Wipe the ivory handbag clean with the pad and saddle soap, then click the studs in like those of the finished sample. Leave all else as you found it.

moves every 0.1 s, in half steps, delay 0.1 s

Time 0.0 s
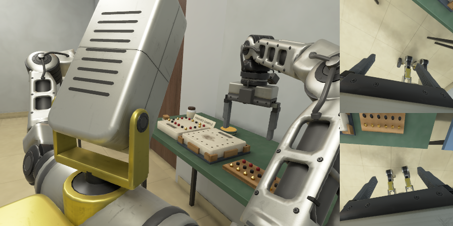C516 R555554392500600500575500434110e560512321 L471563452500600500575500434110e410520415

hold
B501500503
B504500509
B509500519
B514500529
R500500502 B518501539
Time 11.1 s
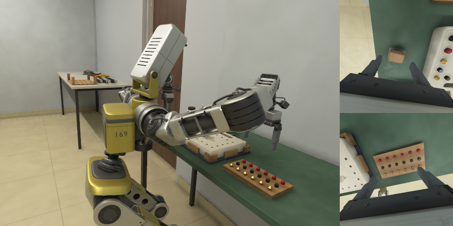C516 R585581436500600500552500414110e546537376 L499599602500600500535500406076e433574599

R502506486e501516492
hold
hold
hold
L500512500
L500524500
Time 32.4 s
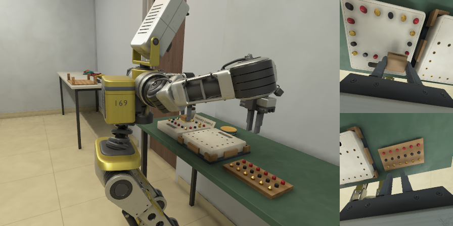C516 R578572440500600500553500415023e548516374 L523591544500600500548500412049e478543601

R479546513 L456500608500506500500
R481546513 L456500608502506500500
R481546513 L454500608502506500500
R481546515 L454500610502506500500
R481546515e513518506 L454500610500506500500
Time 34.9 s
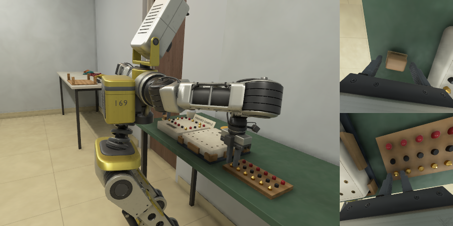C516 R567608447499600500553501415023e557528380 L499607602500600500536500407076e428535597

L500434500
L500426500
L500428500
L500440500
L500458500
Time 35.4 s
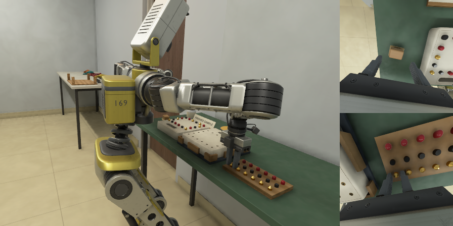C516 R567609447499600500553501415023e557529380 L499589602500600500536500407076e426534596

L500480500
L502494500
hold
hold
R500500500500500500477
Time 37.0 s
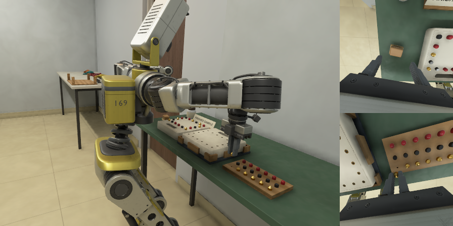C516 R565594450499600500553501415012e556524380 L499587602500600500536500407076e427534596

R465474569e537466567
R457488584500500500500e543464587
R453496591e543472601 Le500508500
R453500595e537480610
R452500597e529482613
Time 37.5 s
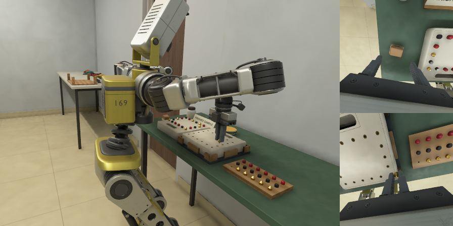C516 R554591472500600500553500415013e567516404 L499587602500600500536500407076e427535596

R450500597
R451500595
R451500595
R453500593
R459500584
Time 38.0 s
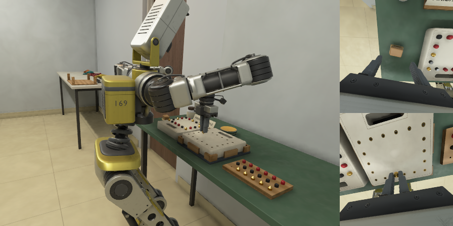C516 R541591497500600500553500415013e569514434 L499587602500600500536500407076e427535596

R465500569e484498578
R475504550
R484508534
R491516519
R496522509
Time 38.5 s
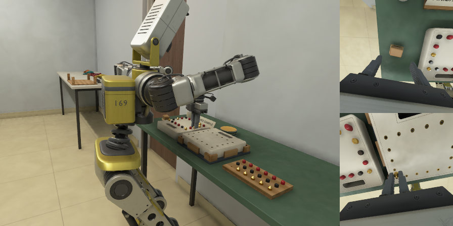C516 R535593509499600500553500415013e566515448 L499587602500600500536500407076e427535596

R499520504
R500512500
hold
hold
hold
R500504500
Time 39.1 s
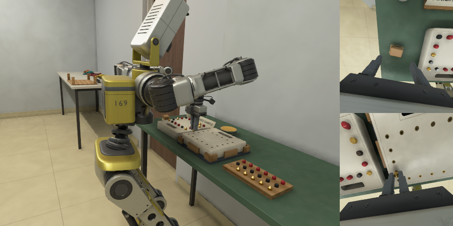C516 R534596510499600500553500415013e566517449 L499587602500600500536500407076e427535596

R502508500
R502510500
R500508500
R500508500
R500508500
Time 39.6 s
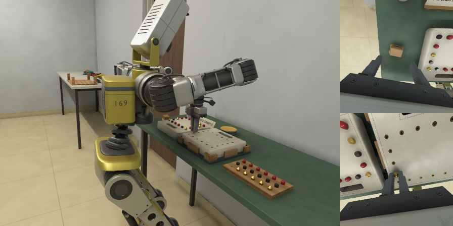C516 R535598510500600500553500415013e567518449 L499587602500600500536500407076e427535596

hold
hold
hold
R500500500500500500510
R500500500500500500508
hold
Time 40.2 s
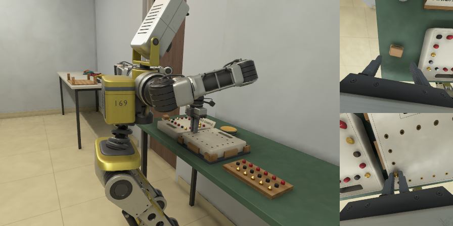C516 R535598510499600500553500415023e567519450 L499587602500600500536500407076e427535596

hold
R500492500
R500476500
R500474500500500500479
R498486500
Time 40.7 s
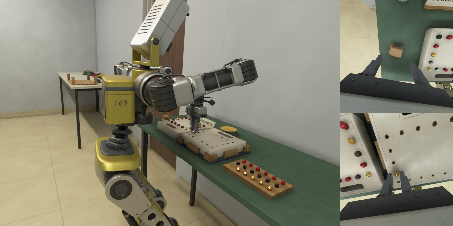C516 R535595510499600500553501415006e566517449 L499587602500600500536500407076e427535596

hold
R500500500
R500506500
R500518500
R500528500
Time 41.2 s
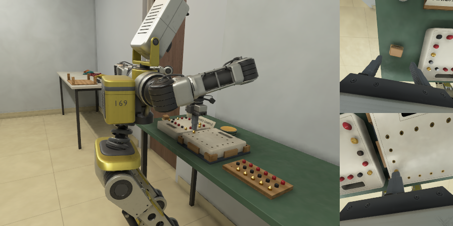C516 R535596510499600500553500415000e566518449 L499587602500600500536500407076e427535596

R500530500
R500532498
R500532498
hold
hold
R502506498
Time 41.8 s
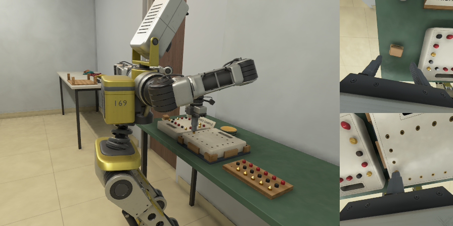C516 R535596510500600501553501415000e567518449 L498587602500600500536500407076e427535596

R503484496498500502523
R510474488
R517474473
R530484455e510482445
R541492438
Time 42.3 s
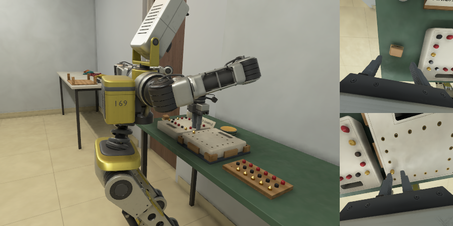C516 R538592505499600500553500415023e568515442 L499587602500600500536500407076e427535596

R552496422
R558498413
R560500411
R560502411e493504393
R560502411e484506396
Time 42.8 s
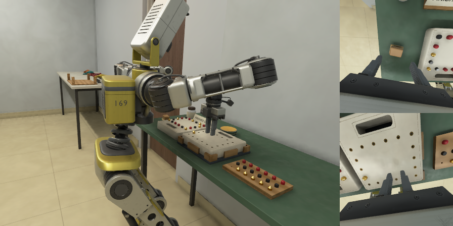C516 R554591482499600500553501415023e569516415 L499587602500600500536500407076e427535596

R560500411e477510398
R560500411
R560502413
R552510422
R544518433
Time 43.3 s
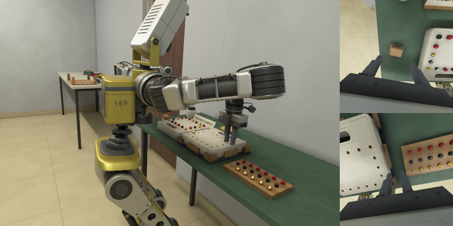C516 R569592460499600500553501415023e562521389 L499587602500600500536500407076e427535596

R533534451
R522548469e493518482
R511554486e502514498
R503552496
R500544500
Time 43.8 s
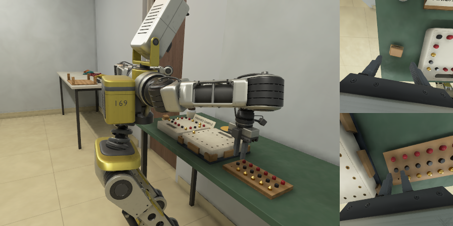C516 R574604452499600500553500415023e560526385 L499587602500600500536500407076e427535596

R500534500
R500518500
R500508500
hold
hold
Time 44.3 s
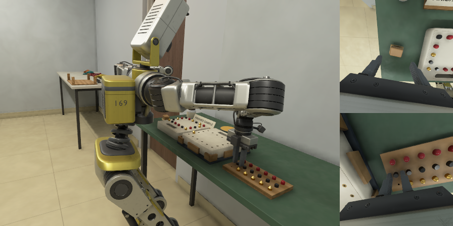C516 R574609452499600500553500415023e561528386 L499587602500600500536500407076e427535596

R500498500500500500477
hold
hold
hold
hold
R500490500
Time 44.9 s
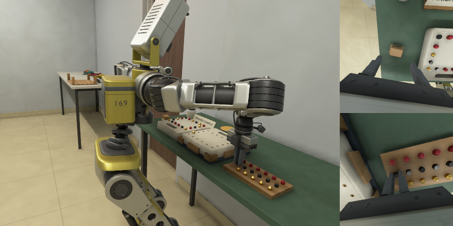C516 R574609452499600500553500415012e561528386 L499587602500600500536500407076e427535596

R500478500
R500458500
R497442504
R494440513
R485450528
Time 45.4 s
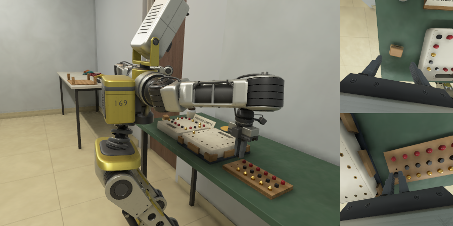C516 R574597453500600500553500415012e560524385 L499587602500600500536500407076e427535596

R475464548e517470540
R466474567
R457486584
R451496591
R451500595e529484599
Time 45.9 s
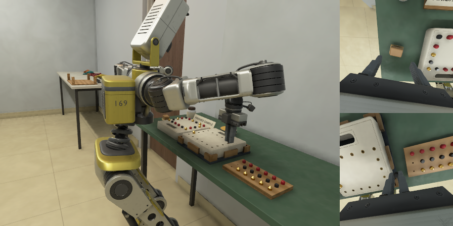C516 R564591471500600499553500415012e567518402 L499587602500600500536500407076e427535596

R451500595e522484603
R448500596e516490606
R449500594e508494605
R451500595e500498604
R451500593e492500602
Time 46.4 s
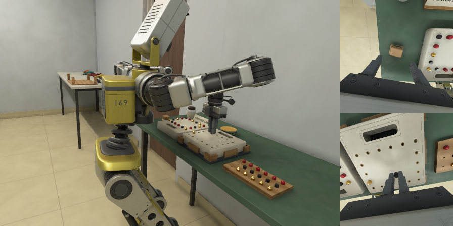C516 R551591496499600499553500415012e570515430 L499587602500600500536500407076e427535596

R457500582e489504587
R465500569e485502573
R475504548
R482508533
R491518519
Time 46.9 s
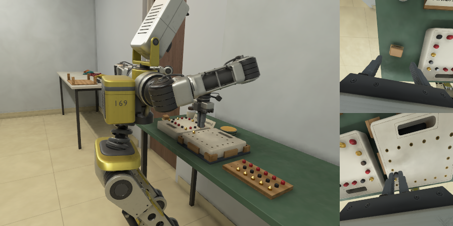C516 R542592513499600500553500415012e566516448 L499587602500600500536500407076e427535596

R496524509
R500522502
R500516500
R500512500
R500510500
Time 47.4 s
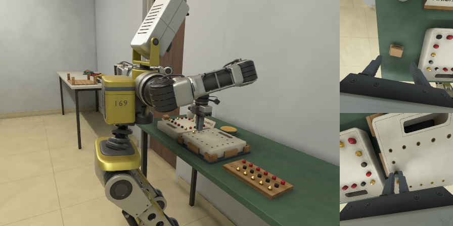C516 R541597514499600500553500415012e567519450 L499587602500600500536500407076e427535596

R500508500
R500508500
R500506500
hold
hold
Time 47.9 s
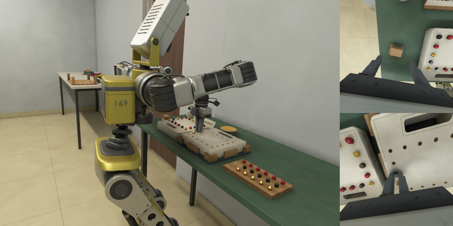C516 R541599514499600500553500415012e567520451 L499587602500600500536500407076e427535596

R500500500500500500510
R500500500500500500509
R500498500
R500488500
R500478500500500500479
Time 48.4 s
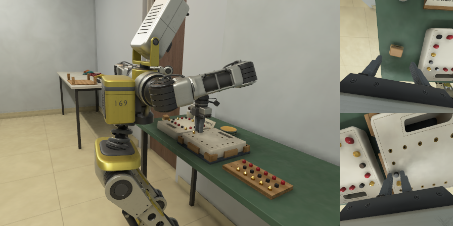C516 R541597514499600500553500415007e567519450 L499587602500600500536500407076e427535596

R500482500
R500494500
R500512500
R500524500
R500530500
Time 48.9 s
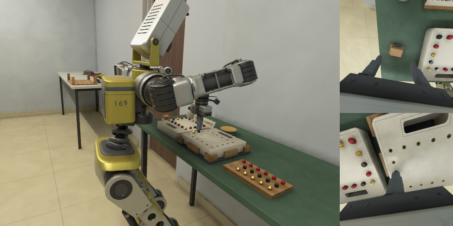C516 R541597514499600500553500415000e567519450 L499587602500600500536500407076e427535596

R500532500
R500534500
hold
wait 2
R500502500
R502478498500500502523
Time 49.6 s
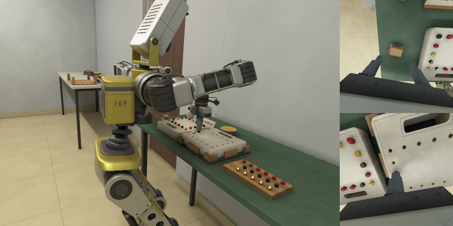C516 R541597514500600500553500415000e567520450 L498587601500600500536500407076e427535596

R508466489
R517470475
R532484455e509482449
R544492437
R554496422
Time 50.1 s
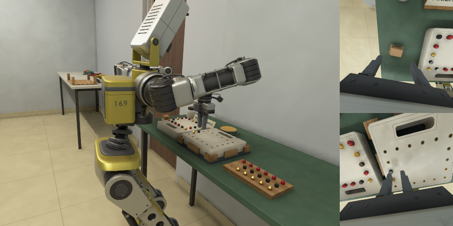C516 R546592507499600500553500415023e569516439 L499587602500600500536500407076e427535596

R560498415
R562500412
R560502411
R562502412e490506407
R562500412e483504412
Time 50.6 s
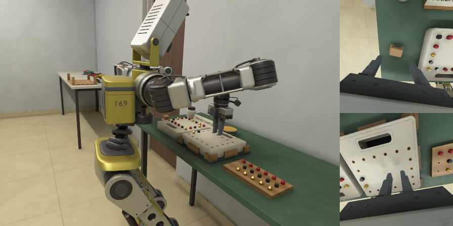C516 R562592484499600500553501415023e569518412 L499587602500600500536500407076e427535596

R562500414e479508413
R560502413e476514419
R554508422e477518433
R546518435e481520448
R535536453e489520470
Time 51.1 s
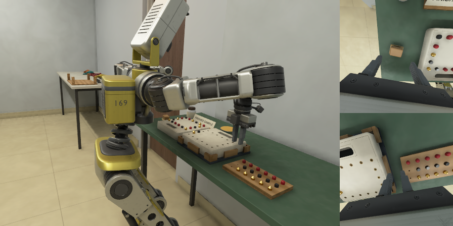C516 R578593462499600500553501415023e563521392 L499587602500600500536500407076e427535596

R522550469
R511554486
R503550494
R500544500
R500536500
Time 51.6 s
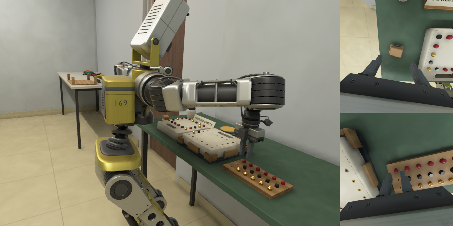C516 R582605457499600500553501415023e564527391 L499587602500600500536500407076e427535596

R500520502
hold
hold
hold
R500500500500500498477
hold
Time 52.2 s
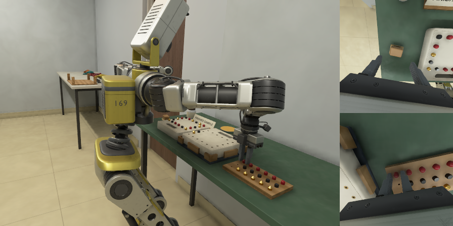C516 R582609457500600500553500415015e564528392 L499587602500600500536500407076e427535596

R500500500500500500500
hold
R500494500
R500484500
R500468500
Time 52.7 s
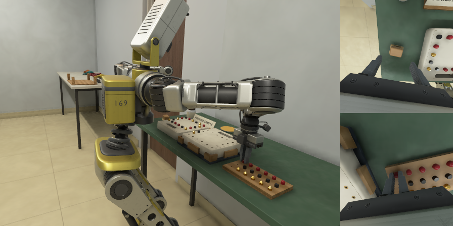C516 R582608457500600500553500415011e564528391 L499587602500600500536500407076e427535596

R500450500
R497440506e494468501
R491442519e499470508
R479456537e508476526
R468470557
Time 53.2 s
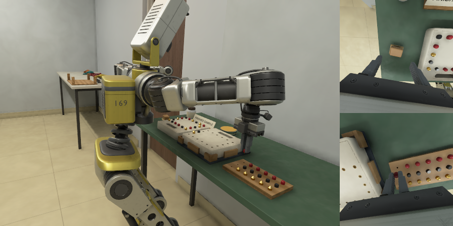C516 R581595459500600500553500415011e564521392 L499587602500600500536500407076e427535596

R458480576
R452492587
R449500593
R449500594e518484595
R449500594
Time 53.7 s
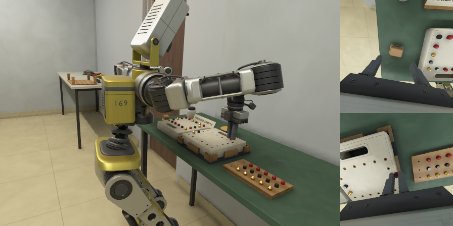C516 R567591483500600500553500415011e569517414 L499587602500600500536500407076e427535596

R449500594
R449500593
R449498593
R452500587
R458500576e484500578
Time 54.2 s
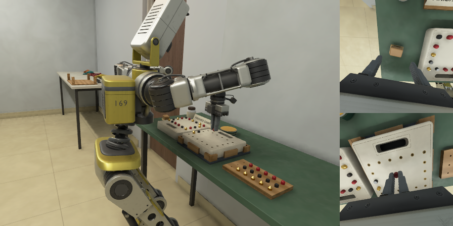C516 R555591505500600500553500415011e569517440 L499587602500600500536500407076e427535596

R469502560e483496560
R479506541e488502543
R488512524
R494520513
R497524506
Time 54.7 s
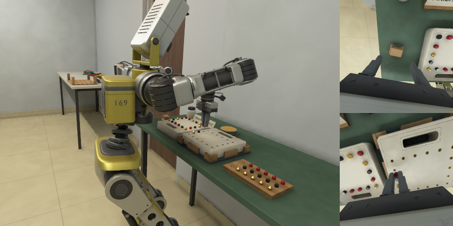C516 R548593518500600500553500415011e566519451 L499587602500600500536500407076e427535596

R500520502
R500514500
R500512498
R500510498
R500508500
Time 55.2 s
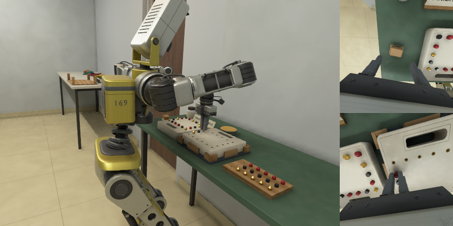C516 R548598518500600500553500415011e567521451 L499587602500600500536500407076e427535596

R500506500
hold
R500502500
hold
hold
R500500500500500500510
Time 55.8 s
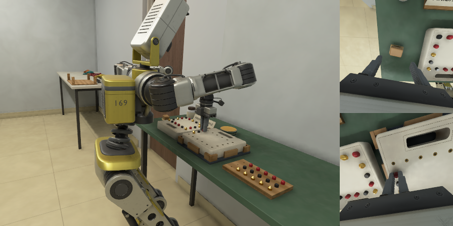C516 R548599518500600500553500415011e567521452 L499587602500600500536500407076e427535596

hold
hold
hold
R500490500
R500476500
R500474500500500500479
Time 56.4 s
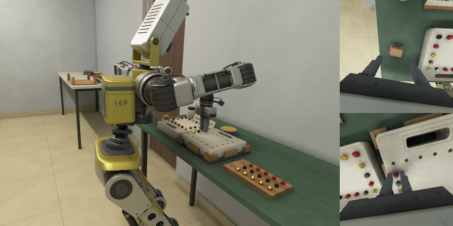C516 R548597518500600500553500415021e566520451 L499587602500600500536500407076e427535596

R500486500
R500496500
hold
R500506500
R500520500
